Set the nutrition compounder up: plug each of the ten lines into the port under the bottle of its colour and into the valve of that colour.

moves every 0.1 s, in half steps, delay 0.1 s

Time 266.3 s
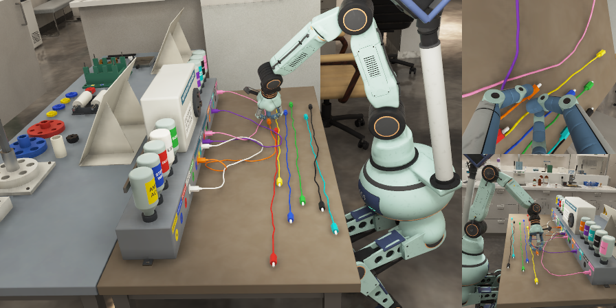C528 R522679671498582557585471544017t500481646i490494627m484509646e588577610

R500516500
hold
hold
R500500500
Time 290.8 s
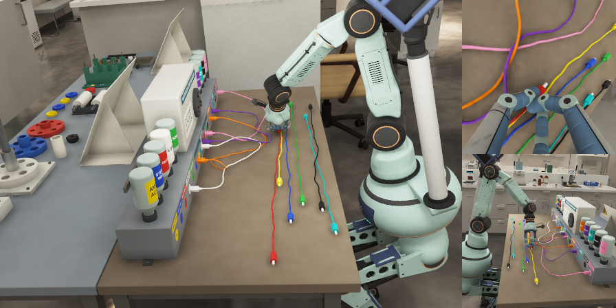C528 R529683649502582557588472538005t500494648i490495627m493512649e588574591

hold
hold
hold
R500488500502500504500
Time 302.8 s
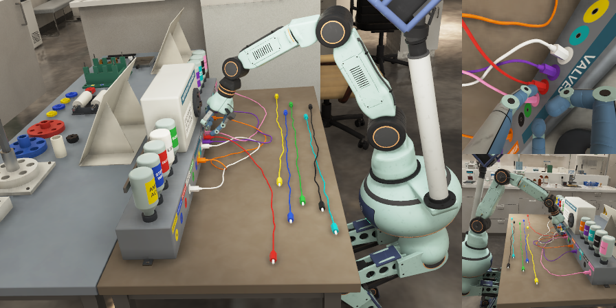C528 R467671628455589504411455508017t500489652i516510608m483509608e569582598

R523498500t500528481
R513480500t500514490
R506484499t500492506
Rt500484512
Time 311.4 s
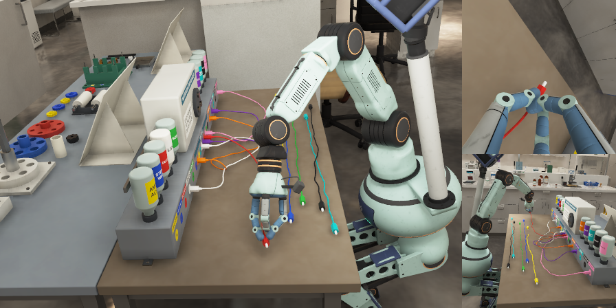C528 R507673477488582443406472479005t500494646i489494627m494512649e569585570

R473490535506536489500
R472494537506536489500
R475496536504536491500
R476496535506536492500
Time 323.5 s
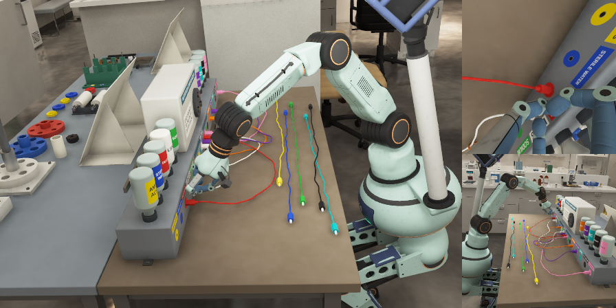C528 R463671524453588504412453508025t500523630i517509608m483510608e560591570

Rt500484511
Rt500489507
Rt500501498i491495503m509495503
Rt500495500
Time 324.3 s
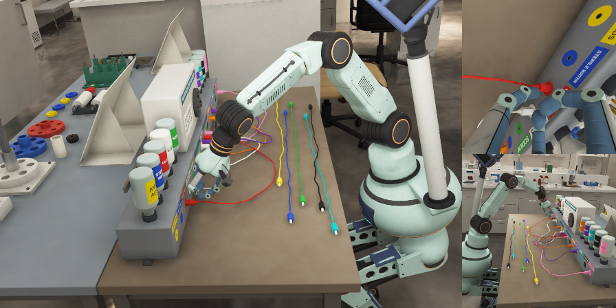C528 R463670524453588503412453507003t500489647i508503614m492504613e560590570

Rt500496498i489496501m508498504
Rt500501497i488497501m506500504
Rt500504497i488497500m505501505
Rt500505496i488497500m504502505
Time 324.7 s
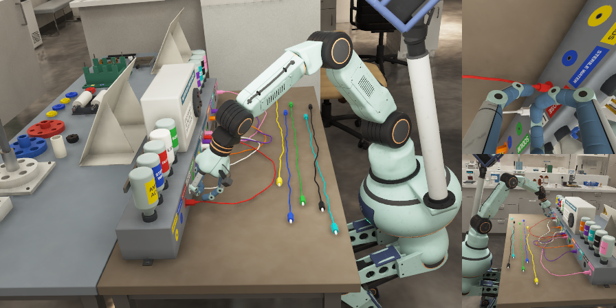C528 R463670524453588503412453507004t500482645i505499625m492500624e560590570

Ri488496500m503502506
Ri488496499m502503506
Ri488495496m502504506
R502498501m501504506
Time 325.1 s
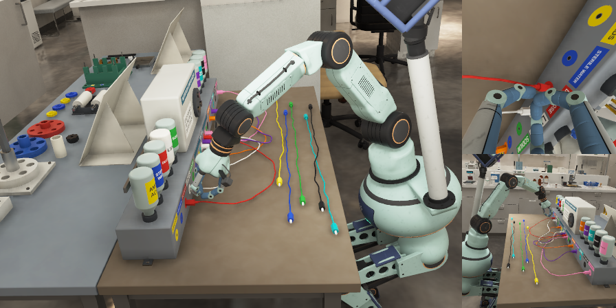C528 R463670524453588503412453507001t500486642i501499633m490501633e560590570

R508486503499500502500m500503506
R513472510498502503500m498502506
R519472527497504500500m495503506
R523478548498508499500m495503505
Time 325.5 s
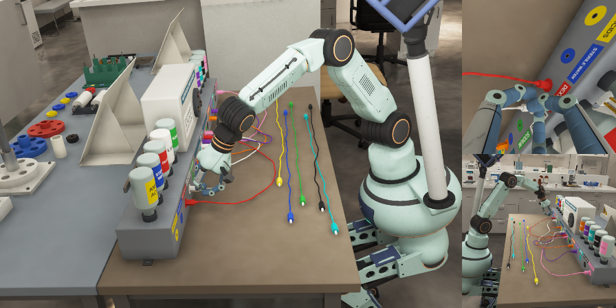C528 R464667525452588503413452508009t500487641i490494628m488507642e563589571

R526486565500514497500
R528490579500518497500
R532494593500522497500
R536496601498526496500
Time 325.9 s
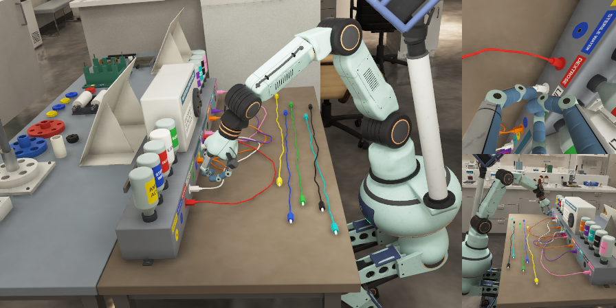C528 R470664538453588506413453517013t500487641i490494627m484510647e569583578

R535498602497528498500t500499501
R535498602497530498500
R534498604497532498500t500498502
R533500601497534500500
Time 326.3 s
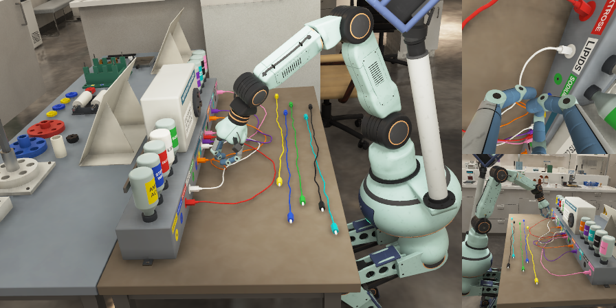C528 R478663561457589513418455535013t500487642i490494627m483510647e579578587

R534500604497538500500
R532500600496538502500
R531502597496538502500t500499501
R531502597498538503500t500498502
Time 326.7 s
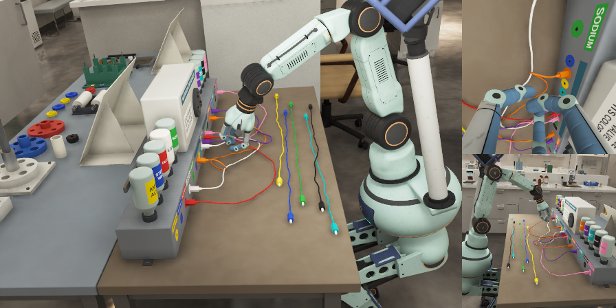C528 R486663583460589521431456557014t500485644i490494627m483510647e588575591

R531500594498538503500t500497502
R531500592498538503500t500497502
R529502588499538504500
R527502586498538506500
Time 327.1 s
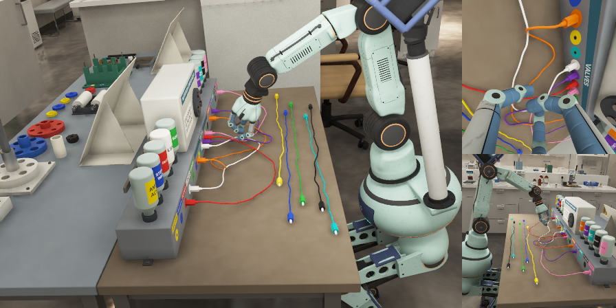C528 R493663604465589528451457576016t500482646i490494627m483510647e594573591

R526500585498538506500t500499500
R527502583498538506500
R526502585500538507500
R525502582501538506500
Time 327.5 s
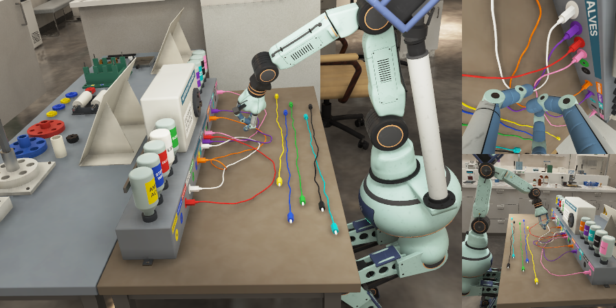C528 R499664622470588536477457587017t500481646i490494627m483510647e596573590

R526502581501538506500
R527502583500538507500
R527502583500538507500
R527502583501538508500
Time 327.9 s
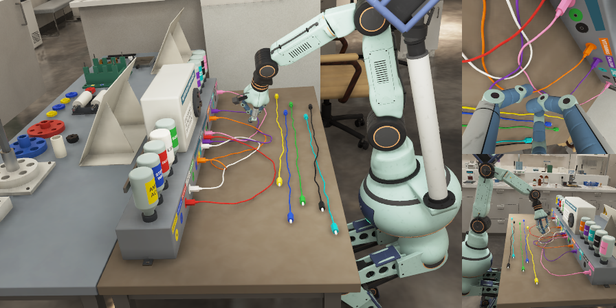C528 R505664640477587542504457590017t500481646i490494627m483510647e594573589

R527502583501536508500
R527502583501536508500
R526502585501536508500
R527504589501536508500
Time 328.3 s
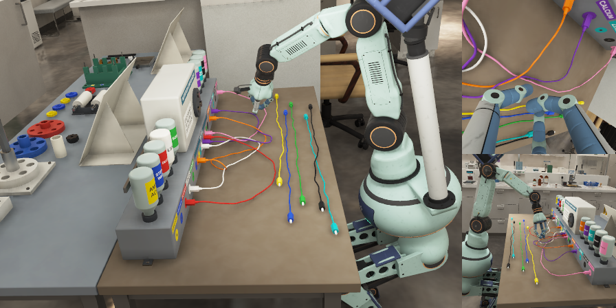C528 R511665659484586548532459585017t500481646i490494627m483510647e590574591

R529504593503538510500
R531504594503538510500
R530504596504538511500
R530504599504536511500
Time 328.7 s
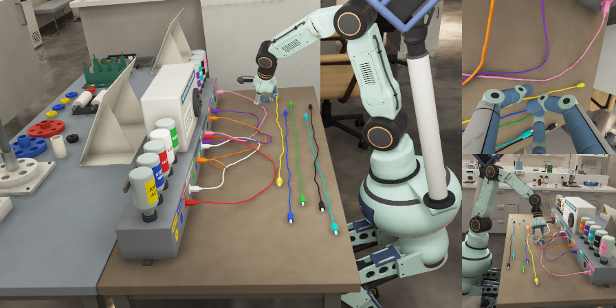C528 R518665679492585551557462573017t500481646i490494627m483510647e583576596

R532504603504534511500
R532506603506534509500
R535508605507534510500
R533508601507530510500
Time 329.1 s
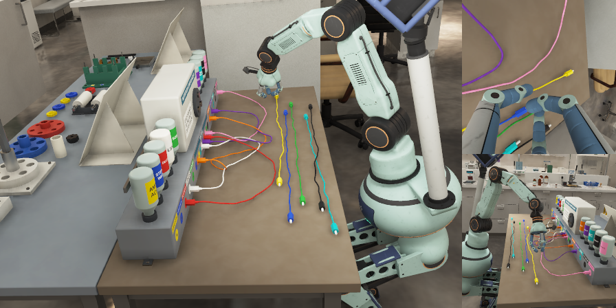C528 R525666701499584555577466554017t500481646i490494627m483510647e576579605

R532508600506526509500
R528510595506524509500
R525514582505520506500
R522518567504514505500
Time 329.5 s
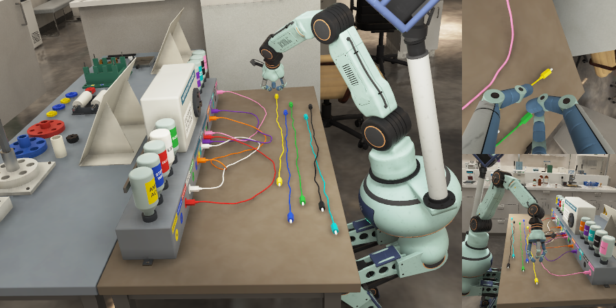C528 R532668720504582557588470537017t500481646i490494627m483510647e571584618

R515528547502510501500
R508534526498506499500
R503524510
hold
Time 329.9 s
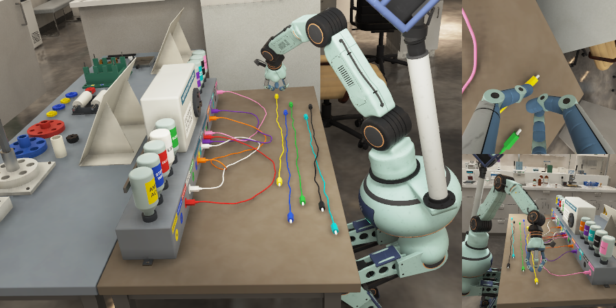C528 R536674733509582556592472527017t500481646i490494627m483510647e569589627

hold
hold
R499508512500494500500
R497518523500490500500
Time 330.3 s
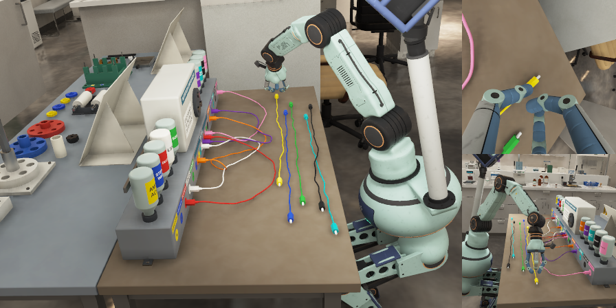C528 R536675733509582556592472527017t500481646i490494627m483510647e569590628

R497528520500490500500
R497532510500492500500
R499528504
R500520503
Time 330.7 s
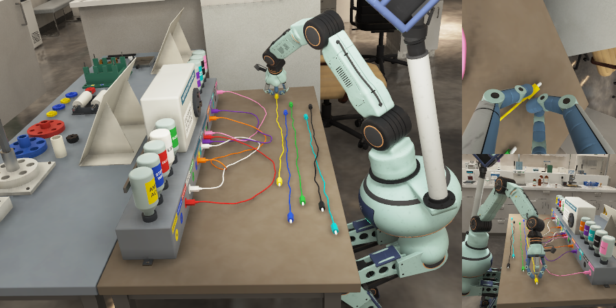C528 R536680737505582557590472533017t500481646i490494627m483510647e568592631

R500510500
hold
hold
hold
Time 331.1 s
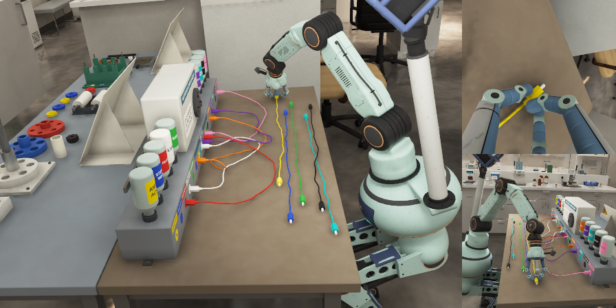C528 R536683737505582557590472534017t500481646i490494627m483510647e567593632

Rt500510500m508495500
Rt500511500m511493499
Rm510494498
Rt500508499m511493496
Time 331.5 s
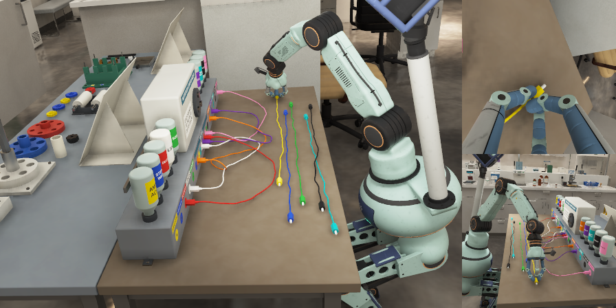C528 R536683737505582557590472534009t500488647i490494627m489508648e567593632

Rt500511497m514490493
Rt500514496
Rt500515494
Rt500515492
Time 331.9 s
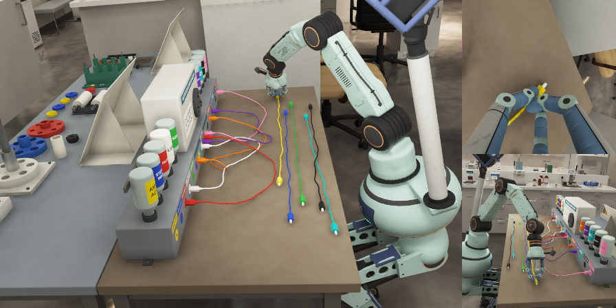C528 R536683737505582557590472534006t500492648i490494627m491510649e567593632

Rt500513490
hold
hold
hold
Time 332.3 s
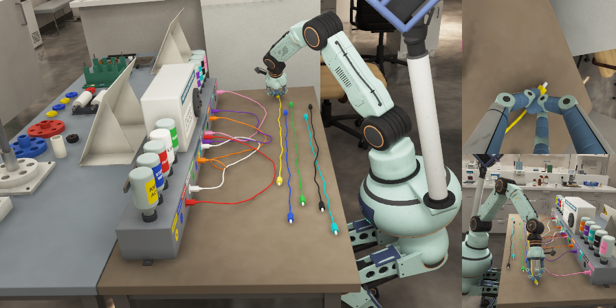C528 R536683737505582557590472534005t500494646i489494627m492512649e567593632

hold
R500488500503500500500
R498474499504500501500
R496462489505498504500
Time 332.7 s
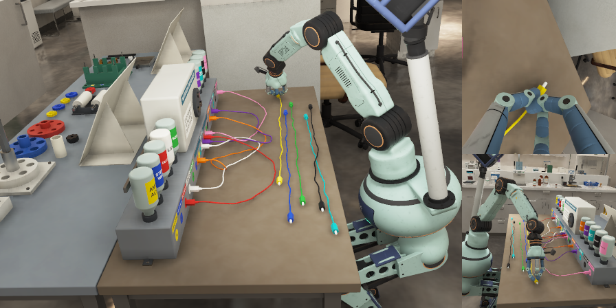C528 R536681737505581558590471533006t500494646i489494627m493512649e567592632

R493460477505496504500
R486464456502492501500
R476474436500488500500
R471480420497486500500
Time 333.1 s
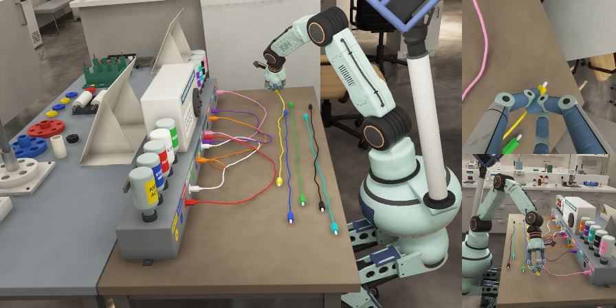C528 R533673730500580560589472537005t500494646i489494627m493512649e570588625

R468484410496482499500
R466488403494480498500
R463492401494480498500
R462494398493478500500
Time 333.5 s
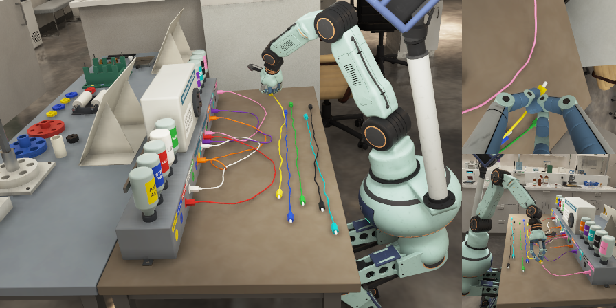C528 R525670710493582557583472549005t500494646i489494627m493512648e574582612

R464496399494476501500
R462496398496474499500
R463496401496474499500
R462498398494472501500
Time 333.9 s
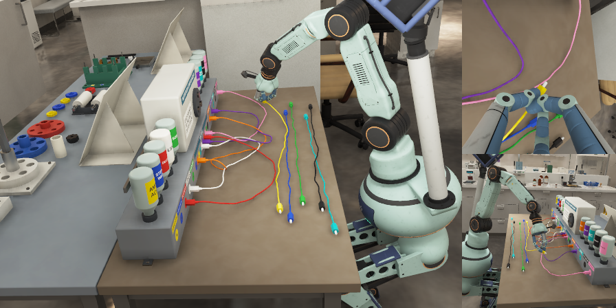C528 R517669688483583553572473564005t500494645i489494627m493512648e579578601

R464498399494472501500
R462498398494470501500
R461498400494470501500
R462500398493470502500
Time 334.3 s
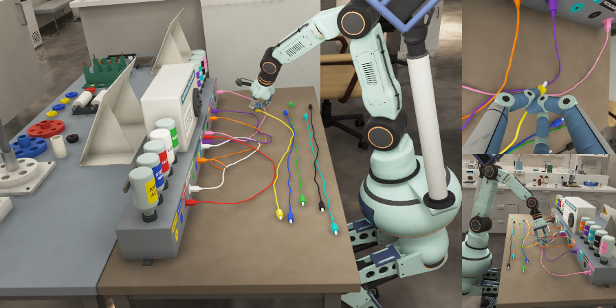C528 R509669667473585546557476579005t500494645i489494627m494512648e586575593

R463500401493470502500
R463500401494470501500
R461500400493468502500
R460500401493468502500
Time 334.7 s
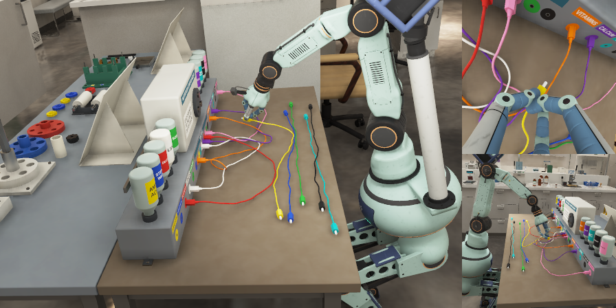C528 R500669645463586536538479590005t500494645i489494627m494512648e592574590

R460500401493470502500
R457500399493470502500
R458500400495470504500
R457502402495470504500
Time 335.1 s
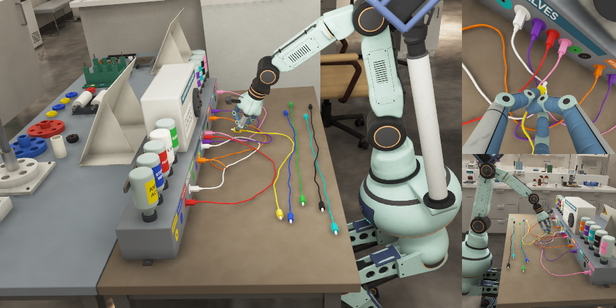C528 R492669623455586523517483597005t500494645i489494627m494512648e594573590

R454504402493472502500
R454506409493474502500
R451508412494476501500
R451510432496482502500
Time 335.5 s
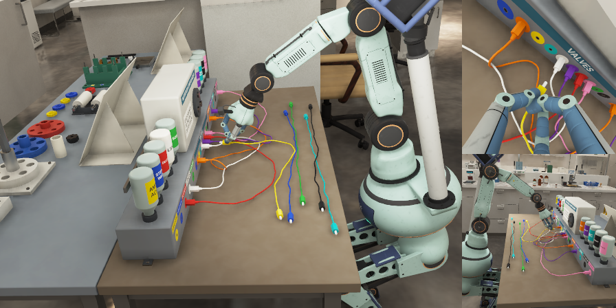C528 R482670602450586511498486599005t500494645i489494627m494512648e590574591

R449514448496486502500
R452518474497492500500
R457520490
R474512498
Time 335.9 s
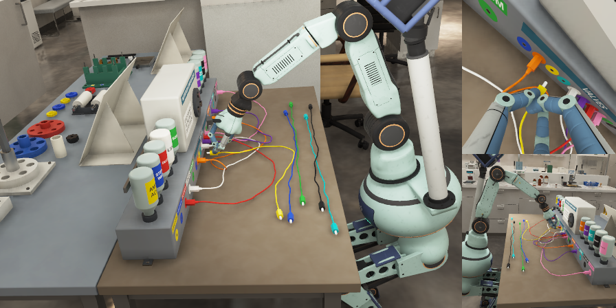C528 R472672593449586505490488599005t500494645i489494627m494512648e580577591

hold
hold
hold
hold
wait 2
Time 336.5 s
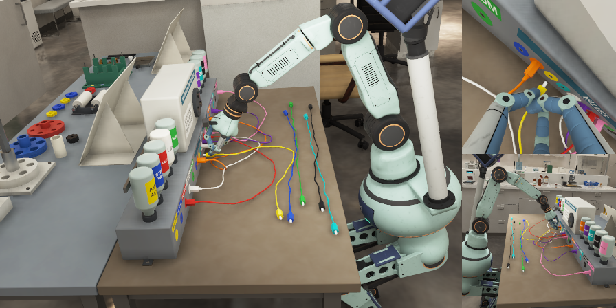C528 R469674593449586505489488599005t500494645i489494627m494512648e577578591

R497500500
R494500501500502497500
R493500500500504497500
R493502500500504497500
R491502498500504497500
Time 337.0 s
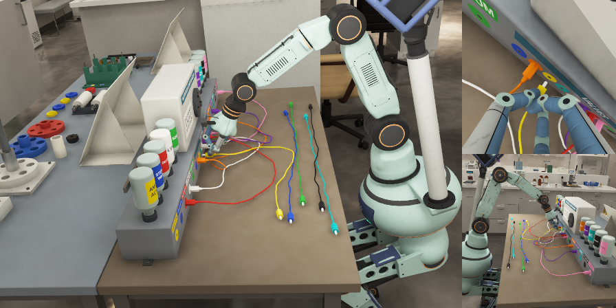C528 R468674593450586505491489599005t500494645i489494627m494512648e576579591

R490500500500504497500
R490500500500504497500
R492500501
R493502500502500504500
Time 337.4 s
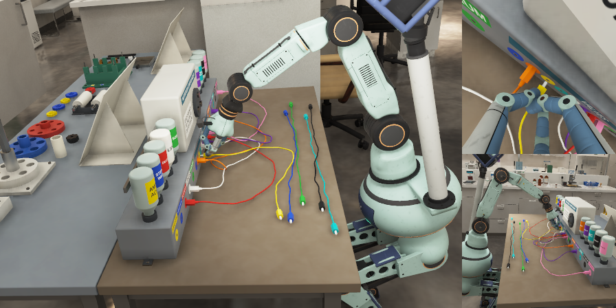C528 R466674593452588506493489599005t500494645i489494627m494512648e573580591

R497504500500500513500
R499502502500496510500
R498498506501488496500
R495496504499490484500
